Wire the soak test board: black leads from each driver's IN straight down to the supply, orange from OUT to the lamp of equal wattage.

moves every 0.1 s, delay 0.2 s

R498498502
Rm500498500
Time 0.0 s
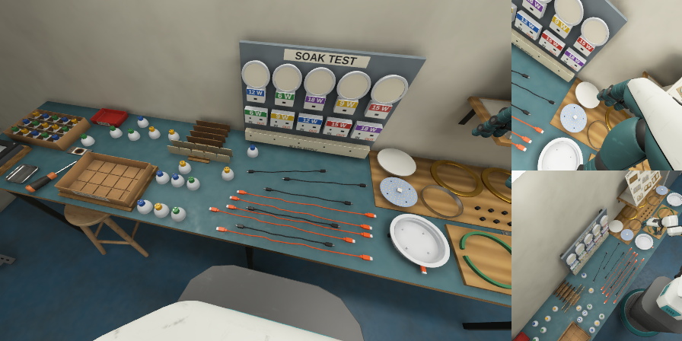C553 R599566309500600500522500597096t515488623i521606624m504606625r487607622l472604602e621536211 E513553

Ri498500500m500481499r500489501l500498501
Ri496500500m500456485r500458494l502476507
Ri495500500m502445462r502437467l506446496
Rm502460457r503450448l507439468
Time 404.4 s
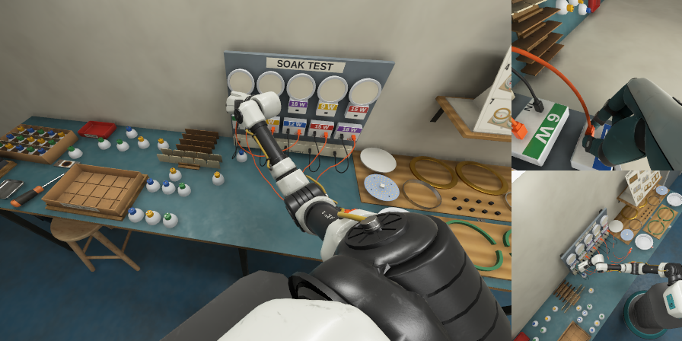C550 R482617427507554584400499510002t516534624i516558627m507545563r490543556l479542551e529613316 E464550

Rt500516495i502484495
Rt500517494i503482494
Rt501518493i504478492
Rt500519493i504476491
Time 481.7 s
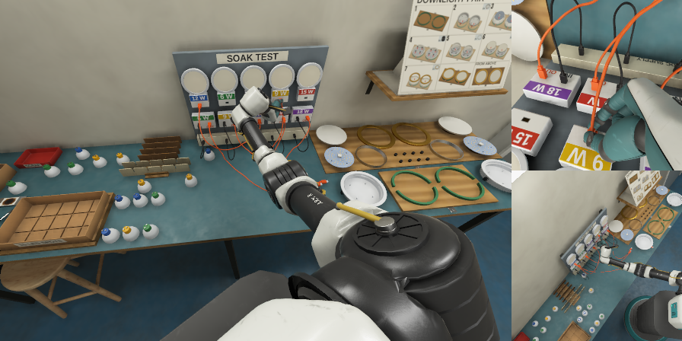C550 R522618440547502588498600499000t517539624i517555625m507545563r490542557l478541551e515602327 E464550

hold
R500497507t502526488i504474487m500500501r500500501l500500501
R500497504t500512494i501488494m500499505r500500503
R500497502500500500500t499496499i499504499m500499510r500498508l501498505
R499497500t498490500i498511500m500500506r500499506l501498507
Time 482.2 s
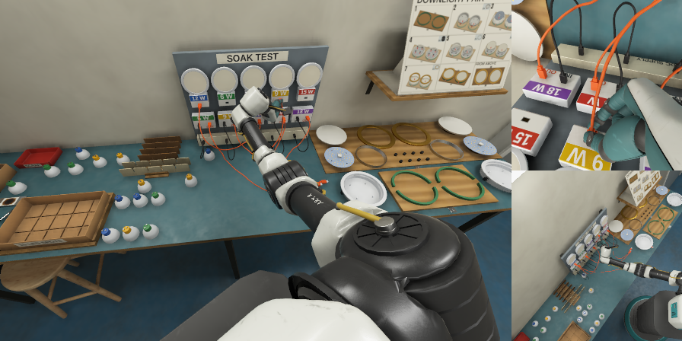C550 R522618440547502588498600499000t517539624i517555625m507545563r490542556l478541551e515602326 E464550

Rt499489501i499512501m500500503r500499503
R499498499t499491501i499509501m499500502r500500502l500500504
R499498498501500498500t500497501i500502501r500500502
R500498498502499498500i500499500m500500502r500500502l500500501
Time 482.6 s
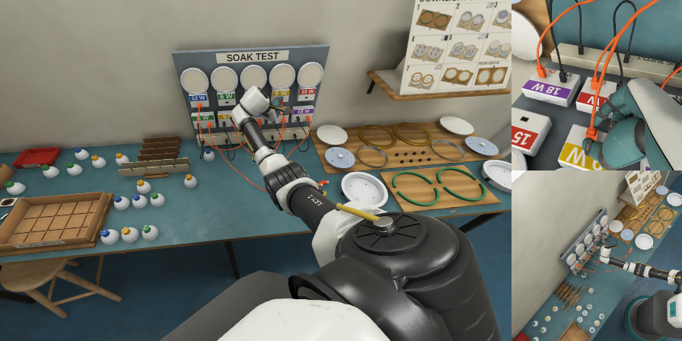C550 R522618439547502588498600499010t515529624i515565625m507544571r490541563l479539558e516603324 E464550

R500499499501499499500t500501500m500500502r500500502
R500499499t500501500r500499501
hold
hold
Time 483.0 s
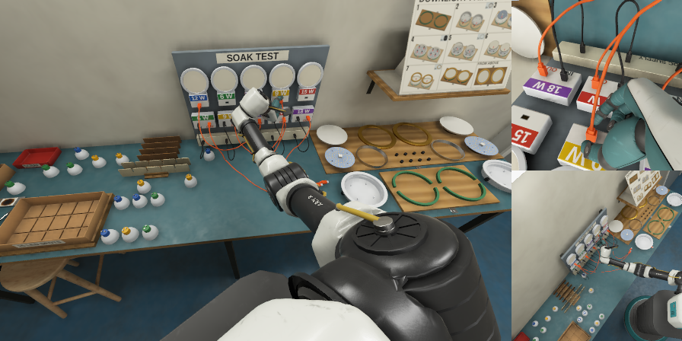C550 R522618439546500589500600500012t515528625i516566625m506543574r490541566l478539559e516603324 E464550

R499498497t500499500i500501500
R499498495
R498498493
R496497491
R494497489i499500500
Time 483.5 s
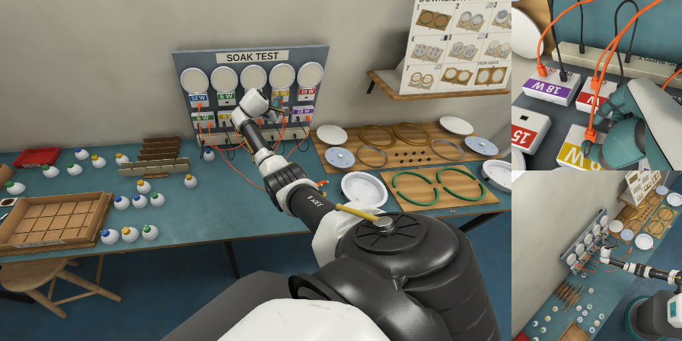C550 R522618439546500589500600500012t515527625i516566625m506544574r490540566l478539559e516604323 E464550

R493497486
R490496482501501500500
R485494478502503501500
R480493469504506503500
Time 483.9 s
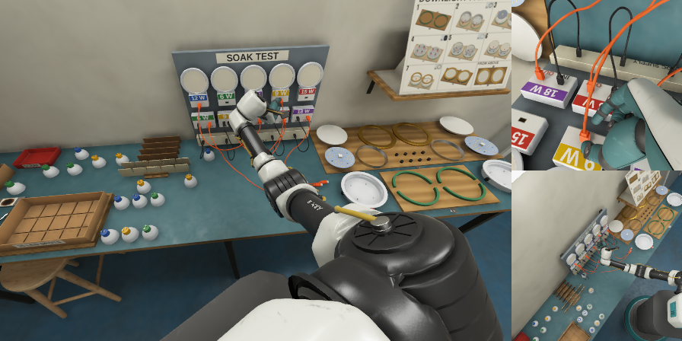C550 R520618435546500589499600500013t515527625i515567625m506544574r490540566l478539559e516607321 E464550

R479492463506509505500
R481494461509512506500
R485495465511514507500
R490498470511514508500
